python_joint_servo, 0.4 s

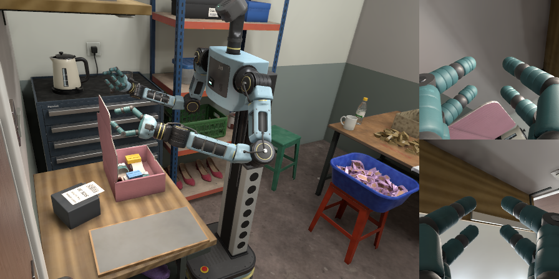R joints 2 10 14 103 -51 45 -58, 551 -250 407, 69 48 55, -3 77 -64, 25, tips 19 -21 131, 19 20 131, -19 20 131, -19 -20 131. L joints 9 41 -16 111 -67 -4 -100, 604 208 392, 89 -38 26, -40 -36 85, 27, tips 18 22 131, 19 -22 131, -19 -22 131, -19 22 131. Torso joints 909. Base. Camera 768 1182 823, -43 -78 -45, -90 43 9
right.servo_j([0.032, 0.169, 0.248, 1.806, -0.887, 0.777, -1.018])
right.gripper.move(0.025)
right.move_thumb(0.019, -0.021, 0.131)
right.move_index(0.019, 0.020, 0.131)
right.move_middle(-0.019, 0.020, 0.131)
right.move_ring(-0.019, -0.020, 0.131)
left.servo_j([0.152, 0.711, -0.287, 1.941, -1.169, -0.062, -1.744])
left.gripper.move(0.027)
left.move_thumb(0.018, 0.022, 0.131)
left.move_index(0.019, -0.022, 0.131)
left.move_middle(-0.019, -0.022, 0.131)
left.move_ring(-0.019, 0.022, 0.131)
torso.move(0.909)
base.move(0.000, 0.000, 0.000)

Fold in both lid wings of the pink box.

right.servo_j([-0.016, 0.440, -0.016, 1.998, -1.086, 0.118, -0.562])
right.gripper.move(0.027)
right.move_thumb(0.019, -0.022, 0.131)
right.move_index(0.019, 0.022, 0.131)
right.move_middle(-0.019, 0.022, 0.131)
right.move_ring(-0.019, -0.022, 0.131)
left.servo_j([0.500, 1.023, -0.723, 1.993, -0.515, -0.497, -1.848])
